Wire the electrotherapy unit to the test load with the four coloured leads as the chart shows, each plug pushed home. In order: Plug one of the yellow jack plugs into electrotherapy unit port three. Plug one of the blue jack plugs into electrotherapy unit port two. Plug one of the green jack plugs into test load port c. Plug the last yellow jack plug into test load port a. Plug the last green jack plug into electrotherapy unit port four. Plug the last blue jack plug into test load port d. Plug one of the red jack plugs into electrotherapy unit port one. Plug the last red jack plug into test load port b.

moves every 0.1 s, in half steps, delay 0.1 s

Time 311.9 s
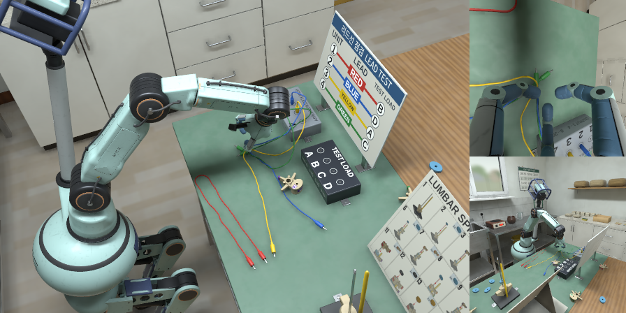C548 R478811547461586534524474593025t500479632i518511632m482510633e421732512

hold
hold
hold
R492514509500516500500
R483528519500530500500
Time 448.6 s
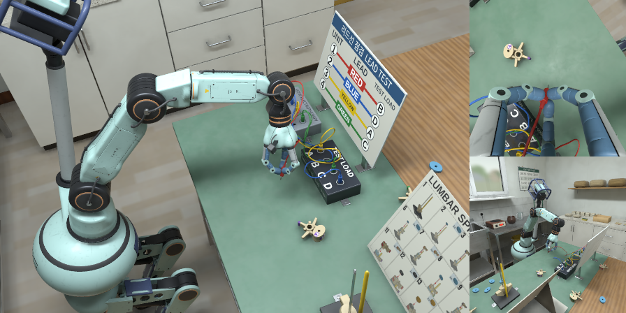C548 R505797501499594465435526572007t500486633i506504639m489508633e420732511

R552486552511542470500
R557490551514542470500
R556494548514540470500
R555498544514538472500
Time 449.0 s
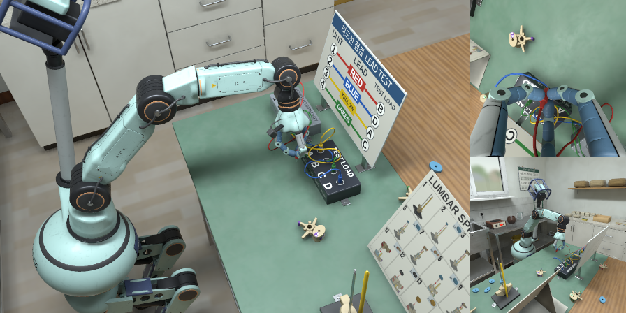C548 R516794513510595471468530590007t500486633i506504639m489508633e425737514

R553502537516536476500
R553506531516532479500
R547508526515526481500
R542510522512520484500
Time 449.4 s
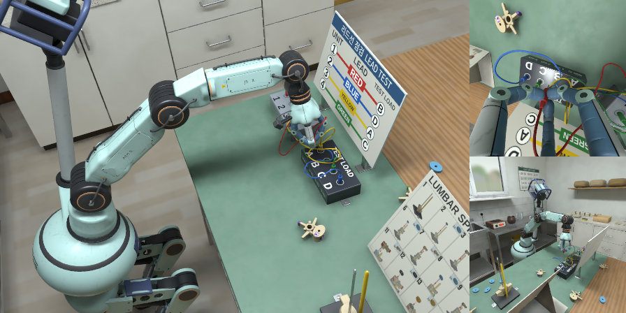C548 R528794521519596478499523597007t500486633i506504639m489508633e432744516

R536512516509516490500
R528512511
R519508506501502499500
R509504502
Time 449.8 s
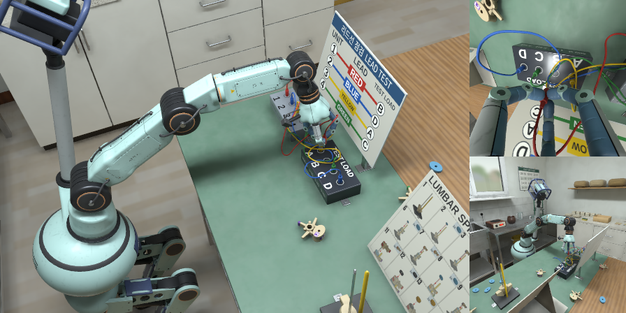C548 R536796525524595481513516598007t500486633i506504639m489508633e438752518

hold
hold
hold
hold
R502510504503500500500
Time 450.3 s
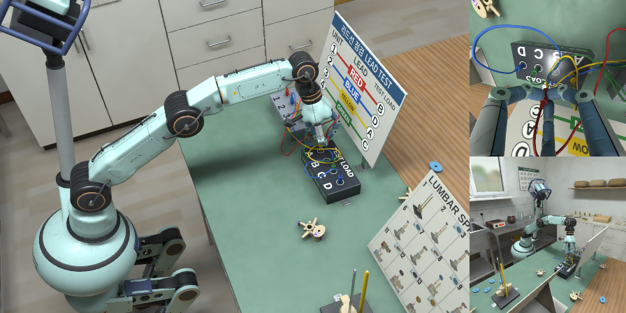C548 R537797526524595481513516598007t500486633i506504639m489508633e439755518

R502522507
R500532506506500500500
R502536504506500500500
R501536501506500500500
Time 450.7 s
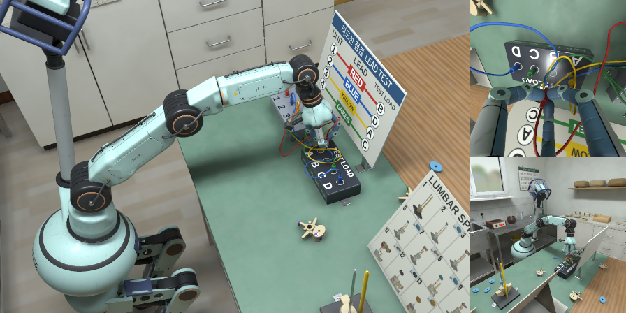C548 R538801527524596484513513598007t500486633i506504639m489508633e438753518

R501536501
R500530500
R500524500
R500520500
